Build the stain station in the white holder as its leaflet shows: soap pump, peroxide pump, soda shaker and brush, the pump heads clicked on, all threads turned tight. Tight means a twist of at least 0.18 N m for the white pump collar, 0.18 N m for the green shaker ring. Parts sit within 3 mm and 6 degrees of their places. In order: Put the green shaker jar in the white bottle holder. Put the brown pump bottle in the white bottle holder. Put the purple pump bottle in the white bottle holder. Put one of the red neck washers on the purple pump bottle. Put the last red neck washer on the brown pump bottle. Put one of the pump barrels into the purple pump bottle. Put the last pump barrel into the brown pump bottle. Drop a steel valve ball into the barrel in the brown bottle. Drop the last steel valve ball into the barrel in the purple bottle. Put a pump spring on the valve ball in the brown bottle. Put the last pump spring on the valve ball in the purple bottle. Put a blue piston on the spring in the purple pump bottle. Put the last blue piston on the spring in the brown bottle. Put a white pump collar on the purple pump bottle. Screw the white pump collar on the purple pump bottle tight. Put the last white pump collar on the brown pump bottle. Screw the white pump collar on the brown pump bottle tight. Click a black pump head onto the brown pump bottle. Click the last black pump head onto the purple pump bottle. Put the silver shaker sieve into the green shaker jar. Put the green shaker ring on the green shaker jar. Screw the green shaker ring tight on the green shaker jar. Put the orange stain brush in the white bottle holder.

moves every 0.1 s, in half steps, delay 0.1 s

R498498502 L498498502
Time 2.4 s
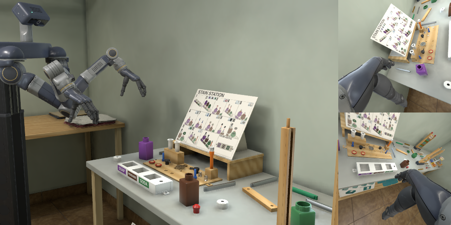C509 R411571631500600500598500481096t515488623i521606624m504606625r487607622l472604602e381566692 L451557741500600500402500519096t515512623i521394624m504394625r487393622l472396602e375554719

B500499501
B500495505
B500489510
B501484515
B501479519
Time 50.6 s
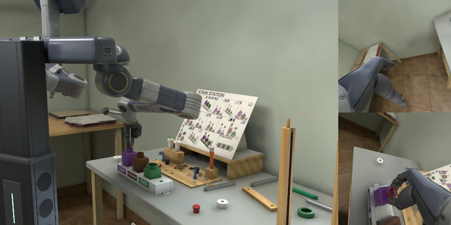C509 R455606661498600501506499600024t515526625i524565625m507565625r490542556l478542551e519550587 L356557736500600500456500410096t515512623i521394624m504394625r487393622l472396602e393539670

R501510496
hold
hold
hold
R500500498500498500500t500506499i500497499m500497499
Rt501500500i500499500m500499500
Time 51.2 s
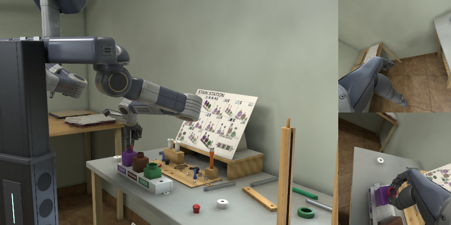C509 R455607661498600501506499600024t515526625i524565625m507565625r490542556l478542551e519551586 L356557736500600500456500410096t515512623i521394624m504394625r487393622l472396602e393539670

Rt500499500i500502500m500502500
R500500498500502500500t500497500i500503500m500503500
R498500498500500500500t500497500i500504500m500504500
R498496498t500493500i500508500m500508500r500499502l500499501
R502478500i500508500m500508500r500499506l501497503
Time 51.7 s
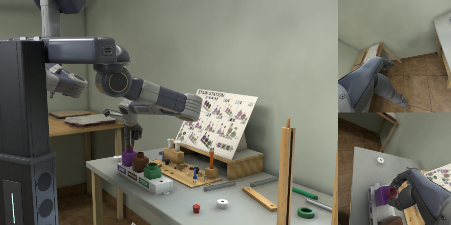C509 R455607661498600501505499600032t515522625i524569626m507569625r490542556l478542551e519551586 L356557736500600500456500410096t515512623i521394624m504394625r487393622l472396602e393539670

R510464503r500500505l500498504
R539474517m500503500r500499503l500500505
R565496534500500498500r500500502l500499504e514476486
R578520540r500500502l501499504e512480486
R578538538500500498500r500500502l501499503
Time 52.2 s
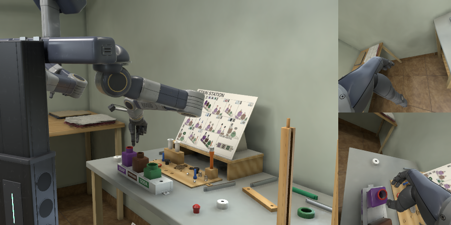C509 R465603667498600501505499600044t515517625i524576626m507576625r490541562l478539557e522545584 L356557736500600500456500410096t515512623i521394624m504394625r487393622l472396602e393539670

R574548537r500500502
R569552535500502498500r500500502
R563558530r500500502
R552564525e489518510
R532556516e489516512
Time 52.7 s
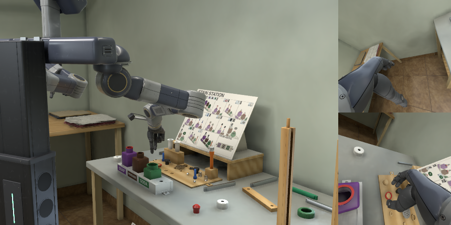C509 R483616676499600500506500600044t515517625i524576626m507576625r490541565l479539559e521548583 L356557736500600500456500410096t515512623i521394624m504394625r487393622l472396602e393539671

R515542506
R504522501
hold
hold
hold
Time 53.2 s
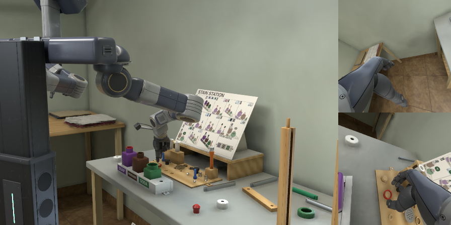C509 R488626679500600500506500600044t515517625i524576626m507576625r490541566l479539559e519551584 L356557736500600500456500410096t515512623i521394624m504394625r487393622l472396602e393539670

R499516496
R499532496
R500534498
R500526498500500498500
R499514496
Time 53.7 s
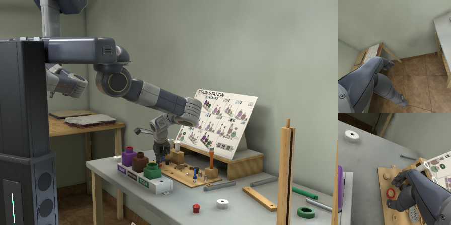C509 R488632679500600500506500600044t515517625i524576626m507577625r490541566l479539559e518555584 L356557736500600500456500410096t515512623i521394624m504394625r487393622l472396602e393539670

R498504498
hold
R500498498
Rt500505500i500495500m500496500
R500500498t500506500m500495500
R500502498t500506500i500494500m500495500
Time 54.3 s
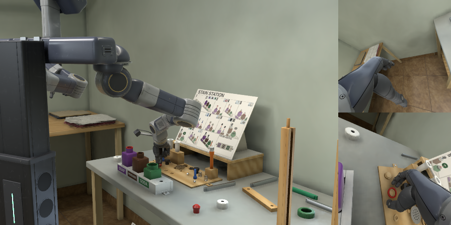C509 R488633678500600500506500600040t515519625i524574626m507575625r490541566l479539559e517556584 L356557736500600500456500410096t515512623i521394624m504394625r487393622l472396602e393539670

R500502498t500505500i500494500m500495500
Rt500505500i500494500m500495500
Rt500505500i500494500m500495500
Rt500506500i500494500m500495500
Rt500501499i500499499m500498500
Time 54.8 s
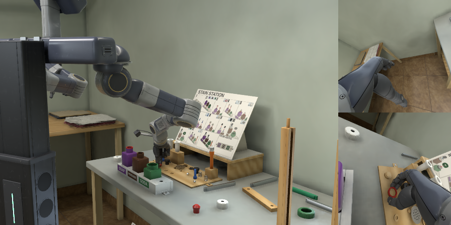C509 R488633678500600500506500600027t515525625i524566626m507567625r490541566l479539559e517556584 L356557736500600500456500410096t515512623i521394624m504394625r487393622l472396602e393539670

Rt500506498i499497499
Rt501511497i499496498m499497498r500500498l500500498
R498496498t501515497i499494499m499495498r500500497l501500497
R498478498t501513497
R499456496i499493498r500500497l501501497e512472500
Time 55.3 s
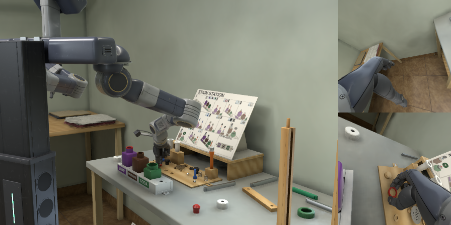C509 R487633678500600500506500600024t515527624i524566626m506567625r490541563l479539557e518555584 L356557736500600500456500410096t515512623i521394624m504394625r487393622l472396602e393539670

R494432487r500500497e519462493
R486416474500502500500l500500498e522460485
R480416458500504500500r500500497l500500498e523466473
R474424445500506500500e520472467
R467436434500506502500r500501497l500501498e517480461
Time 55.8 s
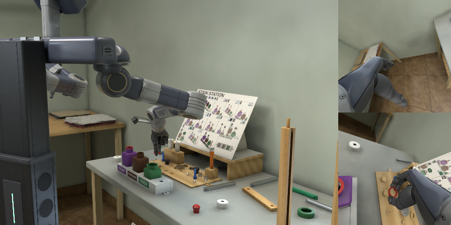C509 R485613672501600501508499600024t515527624i524565625m506567625r490540559l479540554e523546578 L356557736500600500456500410096t515512623i521394624m504394625r487393622l472396602e393539670

R462446426500506500500e513488462
R461458419498508500500e509492464
R459466417498508500500r499501499l500501499
R458480415498508500500
R459496419498508500500
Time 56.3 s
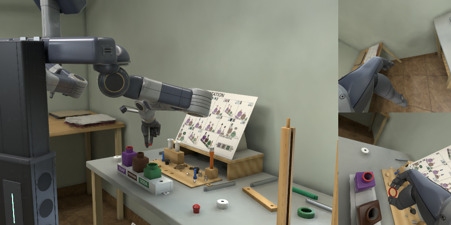C509 R475601651500600501515499599024t515527624i524565625m506567625r490542557l478541552e526546567 L356557736500600500456500410096t515512623i521394624m504394625r487393622l472396602e393539670

R470514443500506500500r500501499l500501499e495520480
R484526470
R494520487
R497508496
hold
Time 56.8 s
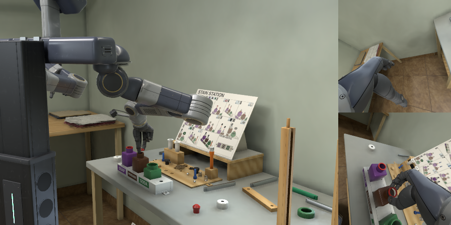C509 R470605640500600501519499598024t515527624i524565625m506567625r490543556l478542551e525550563 L356557736500600500456500410096t515512623i521394624m504394625r487393622l472396602e393539670

hold
R497504496
R497510494502500498500
R499512496
R500510498502500498500
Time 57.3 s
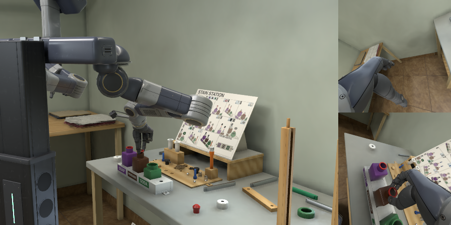C509 R469606640501600501519499598024t515527624i524565625m506567625r490543556l478542551e525550563 L356557736500600500456500410096t515512623i521394624m504394625r487393622l472396602e393539670

hold
hold
hold
Rt501506499i499497499m500497499
R500500498500498500500t500499500i500499500m500499500
Rt500498500i500501500m500502500
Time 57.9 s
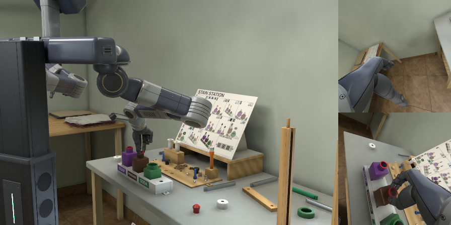C509 R469607640502600502519498598024t515527624i524566625m506567625r490543556l478542551e524551562 L356557736500600500456500410096t515512623i521394624m504394625r487393622l472396602e393539670

R500500498500502500500t500498500i500503500m500503500
R500500498500502500500t500497500i500504500m500504500
R500496498500498500500t500493500i500509500m500508500r500499502l500499501
R502476502t500493500i500509500m500507500r500497503l501498505
R510454513i500506500r500498506l500498503
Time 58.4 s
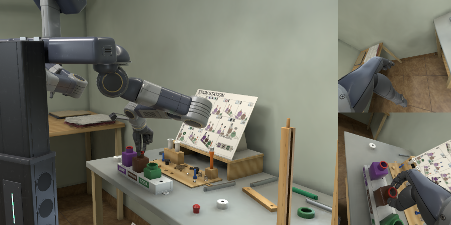C509 R470605641502600501518498598040t514519625i524574625m506575625r490541558l478541552e525550563 L356557736500600500456500410096t515512623i521394624m504394625r487393622l472396602e393539670

R532454540r500499504l501498505e513460518
R553466567t501499500l500499504e512456527
R564482582500500502500r500500502l501499504e506466529
R566496586500502502500r500500502e500482532
R568504584r500500502l501500502e497488537
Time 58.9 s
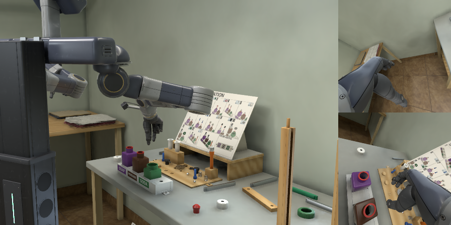C509 R481598656501600501518499598044t515517624i524576625m506576625r490540562l479539558e527542568 L356557736500600500456500410096t515512623i521394624m504394625r487393622l472396602e393539670

R568508584500500500500r500500502l500500501e494492543
R568508584500500500500r500500502e491492550
R568508584r500500502e487494554
R568508584e483498557
R565508580500502500500e479500557
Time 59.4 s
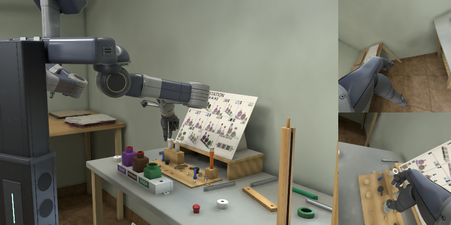C509 R500600680500600500518500598044t515517624i524576625m506576625r490540566l478539560e525539580 L356557736500600500456500410096t515512623i521394624m504394625r487393622l472396602e393539670

R553504565
R539504547
R519504522502500500500
R506500503
hold
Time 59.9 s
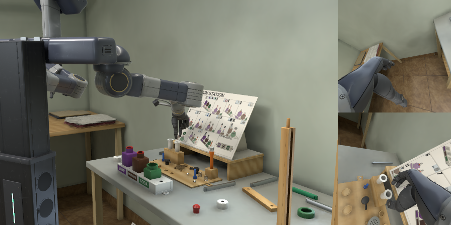C509 R510602694500600500519500598044t515517624i524576625m506576625r490540566l478539560e520540591 L356557736500600500456500410096t515512623i521394624m504394625r487393622l472396602e393539670

hold
R500516498
R498532498
R498536498
R500528498
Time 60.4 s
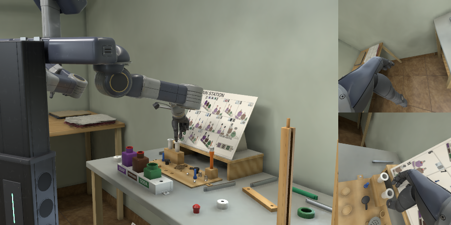C509 R510606694500600500519500598044t515517624i524576625m506576625r490540566l478539560e520542591 L356557736500600500456500410096t515512623i521394624m504394625r487393622l472396602e393539671

R499514496e497502506
R497502496
hold
hold
R498502498t500505500i500496500m500496500
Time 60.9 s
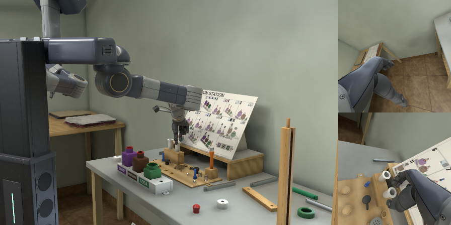C509 R510609694500600500519500598044t515517624i524576625m506576625r490540566l478539560e519543591 L356557736500600500456500410096t515512623i521394624m504394625r487393622l472396602e393539671

R498504498i500495500m500495500
Rt500505500i500495500m500495500
Rt500505500i500495500m500495500
Rt500504500i500495500m500495500
Rt500504500i500495500m500495500
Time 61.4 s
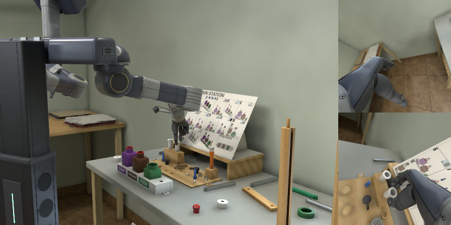C509 R510609694500600500519500598031t515523625i524570625m506570625r490540566l478539560e519543591 L356557736500600500456500410096t515512623i521394624m504394625r487393622l472396602e393539671

Rt500505500i500495500m501495500
Rt500502500i500495500m501495500
Rt500502499i499499499m500499499
R500494498t500507498i499498499m500498498r500500499l501500499
R500476498t501513497i499497499m499497498r500500497l501500497
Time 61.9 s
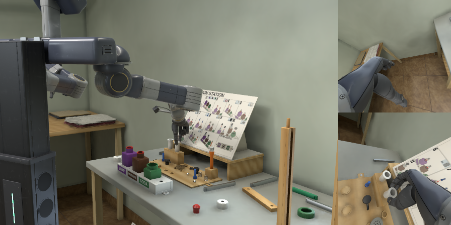C509 R510609694500600500519500598026t515525624i524566625m506566625r490540566l479539559e519543591 L356557736500600500456500410096t515512623i521394624m504394625r487393622l472396602e393539671

R500454498t501513497i499495499m500495498
R499438496r500500497
R495430495i499494498m500494498r500500497l501500497e508464499
R478432483502500500500e511462492
R453440468504500499500r500500497
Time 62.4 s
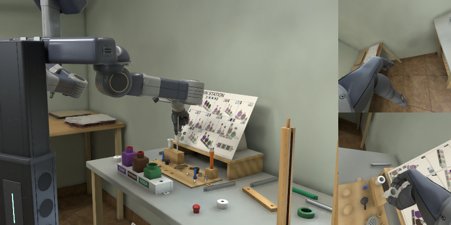C509 R509593692500600501519499598024t515527624i524566625m506566625r490540561l479539555e522535589 L356557736500600500456500410096t515512623i521394624m504394625r487393622l472396602e393539670

R433454452506500499500r500500497l500500498
R420464444508500499500
R413472441508500499500e511490474
R413474441508500499500r500501498l500501499e506490485
R413476441508500499500e503498492
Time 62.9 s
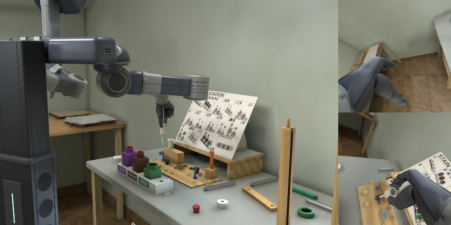C509 R488584678502600509519491598024t515527624i524566625m506566625r491540558l479539553e525532581 L356557736500600500456500410096t515512623i521394624m504394625r487393622l472396602e393539670

R411476441508500499500e500502500
R411476441508500499500r499501499l500501499e497500510
R411476441508500499500
R413480441508500497500
R418486442508500497500r500502499l500501499
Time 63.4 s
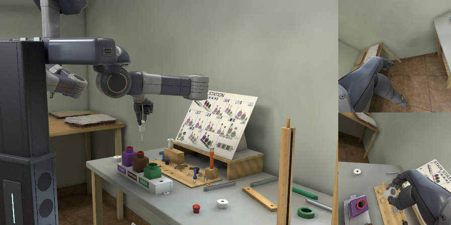C509 R467578664503599516519483597024t515527624i524566625m506566625r490541556l478541551e525532583 L356557736500600500456500410096t515512623i521394624m504394625r487393622l472396602e393539671

R436502456e483512539
R458514471502498500500e487510526
R480512485e495506511
hold
R502500498
